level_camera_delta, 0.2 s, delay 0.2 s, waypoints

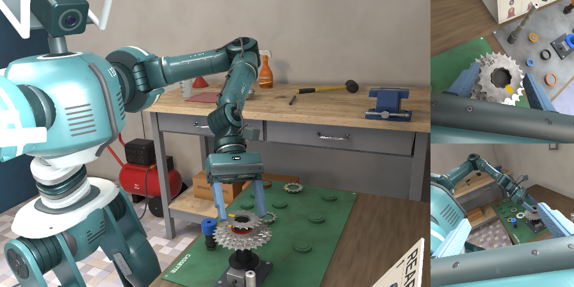R -297 146 554, 73 19 66, 66 6 -75, 110. L 24 387 675, 10 71 -70, -95 -13 -27, 72. Base. Camera 536, -3 33 94, 100 7 0

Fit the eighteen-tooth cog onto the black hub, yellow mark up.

L497502499500500500492 B499500500
